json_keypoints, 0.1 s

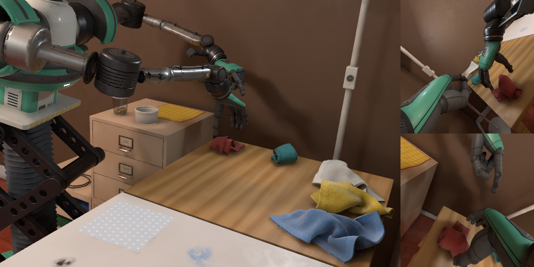R 532 236 253, 2 2 -100, 42 91 3, 84, tips 15 -3 124, 21 96 126, 4 96 125, -13 97 122, -28 96 106. L 522 373 330, 28 -19 -94, -77 54 -34, 0, tips 33 -78 94, 29 -110 121, 6 -41 64, -10 -37 59, -22 -38 54. Base. Camera 748 -1023 670, -22 92 -33, 97 25 7
{"right": {"points": [529.2, 232.8, 372.9, 510.2, 188.3, 251.4, 554.1, 282.8, 254.6], "thumb": [14.8, -3.1, 124.5], "index": [21.1, 96.4, 125.7], "middle": [3.5, 96.2, 125.2], "ring": [-12.9, 97.0, 122.0], "little": [-28.0, 96.2, 106.5]}, "left": {"points": [488.1, 396.1, 442.5, 514.0, 378.1, 326.3, 529.4, 367.3, 333.1], "thumb": [32.9, -78.5, 94.4], "index": [28.7, -110.2, 121.1], "middle": [5.6, -40.5, 64.2], "ring": [-10.1, -37.4, 59.1], "little": [-21.9, -37.9, 54.4]}, "base": [0.0, 0.0, 0.000]}

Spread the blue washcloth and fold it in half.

{"right": {"points": [529.2, 232.8, 388.9, 509.8, 187.7, 267.4, 554.0, 283.0, 270.4], "thumb": [14.9, -3.5, 124.5], "index": [21.1, 96.2, 125.7], "middle": [3.6, 95.8, 125.2], "ring": [-12.9, 97.1, 122.0], "little": [-28.1, 97.2, 106.1]}, "left": {"points": [488.1, 396.1, 442.4, 514.0, 378.2, 326.2, 529.4, 367.4, 333.0], "thumb": [32.9, -78.4, 94.4], "index": [28.3, -109.8, 121.8], "middle": [5.5, -40.6, 64.1], "ring": [-10.1, -37.4, 58.9], "little": [-21.7, -38.0, 54.5]}, "base": [-0.1, 0.0, 0.000]}
